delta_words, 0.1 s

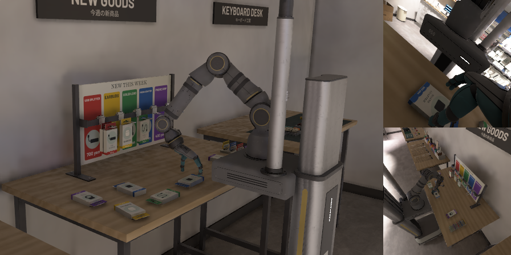R 17 572 1711, 10 98 14, 84 0 -55, 70, tips 12 -2 104, 17 81 105, 3 81 105. Base. Camera 622, 1 22 97, 100 -3 0

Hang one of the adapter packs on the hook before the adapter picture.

R down 2 tipaway 0 close 1t500500500i500500500m500500500 B500500500
